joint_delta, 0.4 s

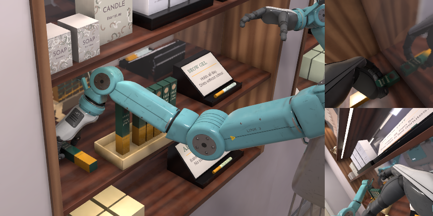R joints 20 28 -6 130 -93 56 -130, 370 -71 268, -22 96 -15, 95 24 20, 96, tips 15 -12 123, 21 106 124, 4 106 125. L joints 52 11 11 59 154 87 -103, 607 454 26, 31 -13 -94, 0 -99 14, 34, tips 15 -22 124, 21 -70 125, 4 -70 125. Torso joints 550. Camera -226 1104 785, 53 -67 -52, -76 -64 4

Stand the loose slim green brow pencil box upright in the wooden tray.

R500500500499501500499500 L498499500498498495503487t500494500i500508500m500508500
